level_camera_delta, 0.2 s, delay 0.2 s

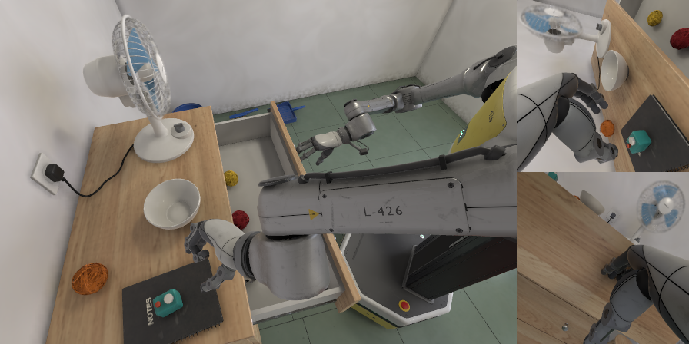R 154 773 618, -52 84 -12, -82 -54 -19, 102, tips 9 -10 133, 25 107 137, 6 109 136, -11 111 132. L -131 482 143, -60 75 -29, 45 1 -89, 61, tips 12 -12 134, 26 -89 135, 7 -90 136, -11 -44 71. Camera 1594, -4 80 60, 100 5 0

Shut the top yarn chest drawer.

R403501477500500499502t500500500i501512496m500508499r500503499 L498501500500500500501t500501500i500500500m500500500r500500500
